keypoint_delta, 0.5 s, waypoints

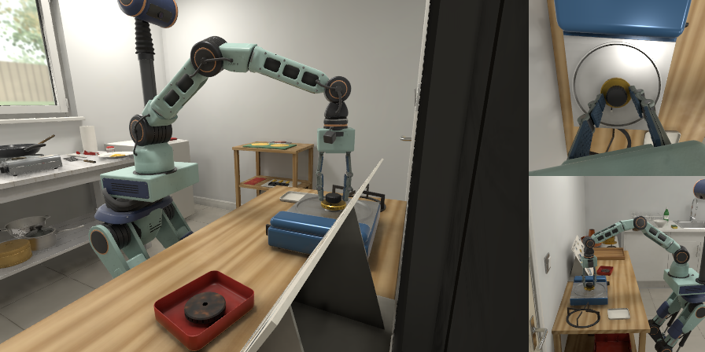R 192 243 775, 1 100 -1, -99 1 14, 55. Base. Camera 354, 0 24 97, 100 2 0

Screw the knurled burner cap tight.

R500500500472501569530500429 B500500500
